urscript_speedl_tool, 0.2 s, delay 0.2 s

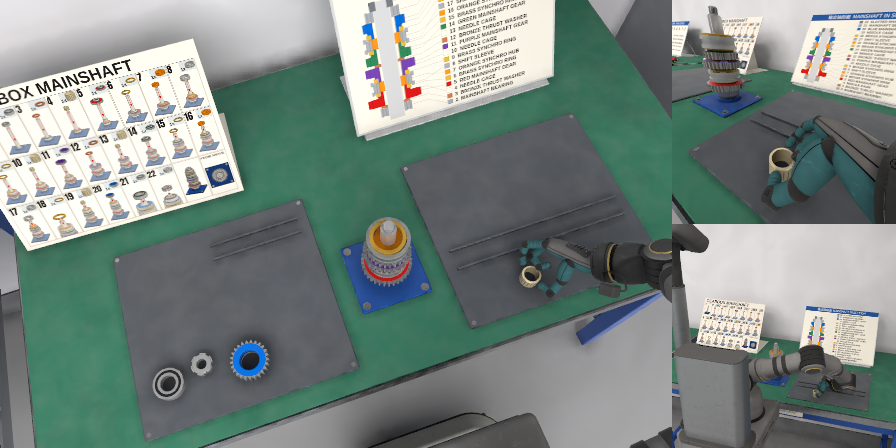R 286 966 335, -57 76 -30, -47 0 88, 24, tips 13 14 91, 13 65 92, 5 37 62. Base. Camera 983, -5 91 42, 100 5 0

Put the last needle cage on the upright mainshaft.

speedl(in_tool([0.000, 0.000, 0.000, 0.00, 0.00, 0.00]), a=5)
rq_move(205)
set_thumb([0.000, 0.000, 0.000])
set_index([-0.002, -0.025, 0.000])
set_middle([0.000, 0.000, 0.000])
set_base([0.000, 0.000, 0.00])
